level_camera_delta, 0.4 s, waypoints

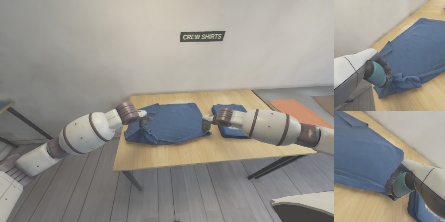R 277 671 474, 1 99 -13, -9 13 99, 0, tips 17 48 154, 30 61 154, 5 64 155. L -152 586 437, 0 100 -8, -1 -8 -100, 0, tips 21 -55 150, 29 -69 154, 6 -66 152. Base. Head -5 45. Camera 745, 0 71 71, 100 0 0

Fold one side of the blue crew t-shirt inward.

R500500505t507529489i499482492m501490495 L499504510501501500500t503485494i500514495m499503499
